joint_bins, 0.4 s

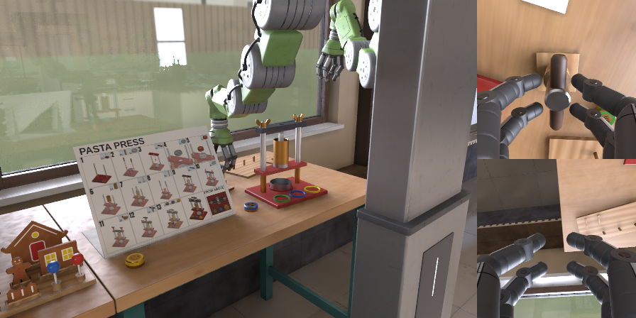R joints 38 22 67 37 123 154 -4, 535 -513 384, 24 -3 -97, 9 100 0, 22, tips 18 -19 146, 18 19 147, -18 19 147, -18 -19 147. L joints -21 40 9 40 34 -108 -111, 607 -8 88, 0 0 -100, 97 23 0, 31, tips 19 23 147, 18 -24 147, -18 -23 146, -18 24 147. Torso joints 829. Base. Camera -466 766 509, 75 -60 -28, -63 -78 -2

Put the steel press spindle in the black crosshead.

128 128 128 128 128 128 128 46 128 128 128 128 128 128 128 128 128 128 128 128 128 130 126 126 126 131 126 63 128 128 128 128 128 128 128 128 128 128 128 128 128 128 128 128
